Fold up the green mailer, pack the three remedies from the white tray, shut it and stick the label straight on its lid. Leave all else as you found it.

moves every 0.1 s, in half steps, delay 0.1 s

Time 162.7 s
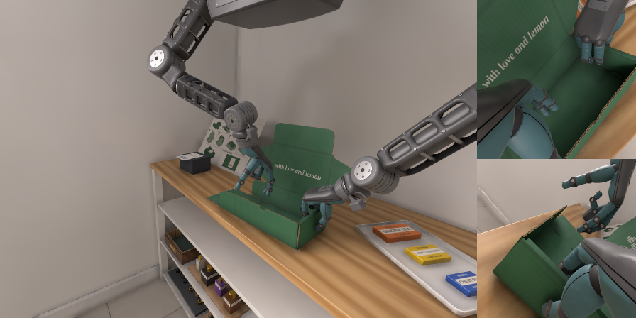C516 R554585396501598519423489563009t517529625i524553625m506552624r490544555e612468337 L511569414474595483412469463094t515508624i524399625m506399625r490459566e436479466

R494454497472514504500t499487500i500516500m500517501r501497506 L508500510499540489500
R494450500476512503500t499495500i499513499m500515501r500497507 L508500510499538489500
R488446516486508501500r500499505 L509500511499538489500
R470450530493504499500t499503500r500500504 L506500514499538489500
R449466554m501501500 L508500512499540489500
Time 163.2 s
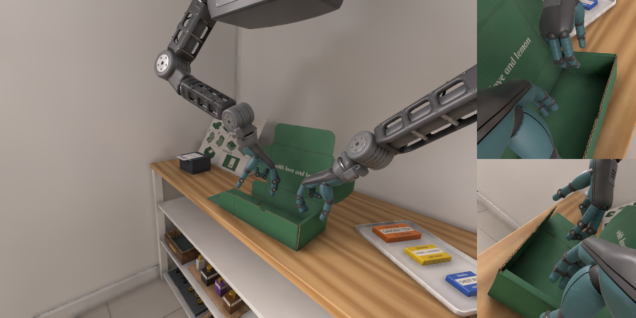C516 R553574396500600501430499571042t516517625i524574625m506574625r490540563e605463326 L514569417479597491403478495094t515508624i524399625m506399625r490459566e438480478

R438482566 L508500512500540492500
R455494551r500500501 L505500512500540492500
R481498521 L508500512499540489500
L510498509498540487500e527500554
Rm499504500 L512496505498540487500e533502554
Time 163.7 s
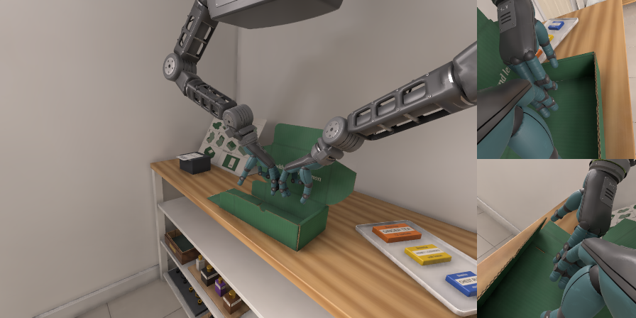C516 R543570407500600500430501572040t515519625i524575625m507572625r490540566e595470326 L515569421486599498405487528093t515508624i524399625m505401626r490459566e442481490

Rm499505500 L512496505498540490500m503496499
L510494504497542489500m503494499
Rm499506501 L509494502498542487500m504493498
Rm499507501 L496492502498540487500m504492498
Rm499508501 L463492499498526490500m505491498
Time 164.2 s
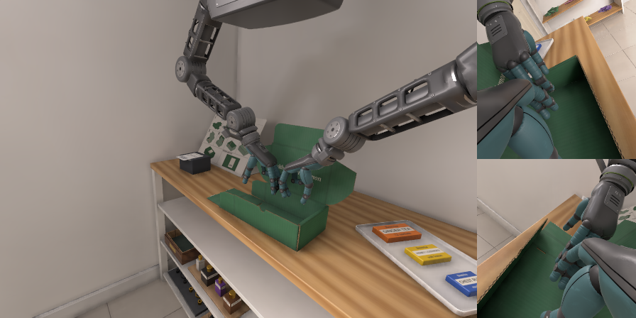C516 R543569406500600500430500571040t515518625i524575625m507572625r490540566e596469326 L517570425495600500418495558092t515508624i524399625m504403626r490459566e450480503

Rm499508500 L425494503500510494500m505491498
Rm500502500 L391502507501492499500m501498499
Rm500497500 L384500506501482499500m498503501
Rm500496500 L383500505501476499500m497504501
L384500506501474499500m498503501e407432451
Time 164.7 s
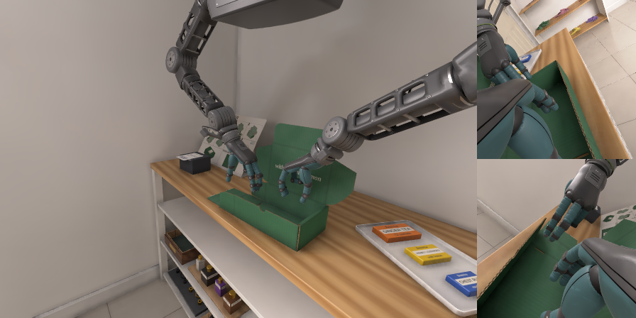C516 R543569407500600500430500572044t515519625i524575625m506578626r490540566e595470327 L499569426500600500421500561096t515508624i524399625m508395624r490459566e437471504

L387504506500476500500e422434452
L390512509500480500500m500501500e443446465
L393528508500488500500e469468478
L398546508501494499500e494496495
L406562509501500499500
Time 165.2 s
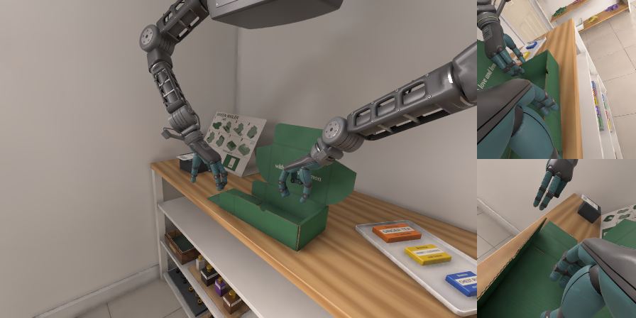C516 R542570407500600500430500572042t515519625i524575625m506576626r490540566e595470327 L471571428499600500411500546094t515508624i524399625m506399625r490459566e419457494

L416568510
L445548507500502500500
L479522503
hold
L500500500
